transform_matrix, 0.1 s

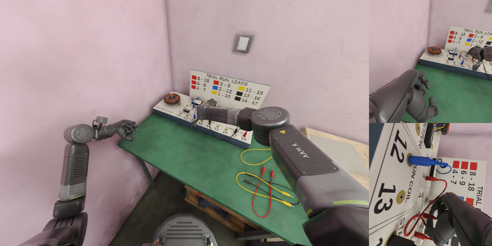R 703 -208 941, 27 -78 -56, 96 29 6, 1, tips 17 34 106, 19 56 108, 6 45 63, -10 43 56, -22 42 51. L 463 234 988, 2 -67 -74, -100 -4 0, 11, tips 17 -28 106, 18 -66 108, 6 -43 74, -10 -40 66, -21 -39 60. Base. Head 0 45. Camera 76 1 1459, 70 0 -71, 0 -100 0
right matrix: -0.117 0.955 0.272 0.703 0.552 0.290 -0.782 -0.208 -0.826 0.059 -0.561 0.941; gripper: 0.001; thumb: 0.017 0.034 0.106; index: 0.019 0.056 0.108; middle: 0.006 0.045 0.063; ring: -0.010 0.043 0.056; little: -0.022 0.042 0.051
left matrix: 0.026 -0.999 0.024 0.463 -0.742 -0.035 -0.669 0.234 0.670 0.000 -0.743 0.988; gripper: 0.011; thumb: 0.017 -0.028 0.106; index: 0.018 -0.066 0.108; middle: 0.006 -0.043 0.074; ring: -0.010 -0.040 0.066; little: -0.021 -0.039 0.060
base: 0.000 0.000 0.000
head: -0.001 0.784

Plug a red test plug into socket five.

right matrix: -0.117 0.955 0.273 0.694 0.552 0.291 -0.782 -0.196 -0.826 0.059 -0.561 0.941; gripper: 0.000; thumb: 0.018 0.040 0.104; index: 0.020 0.051 0.105; middle: 0.006 0.045 0.064; little: -0.022 0.042 0.052
left matrix: 0.027 -0.999 0.023 0.463 -0.742 -0.035 -0.669 0.234 0.670 0.001 -0.743 0.988; gripper: 0.012; thumb: 0.017 -0.028 0.107; index: 0.017 -0.066 0.108; little: -0.021 -0.038 0.060
head: -0.002 0.784
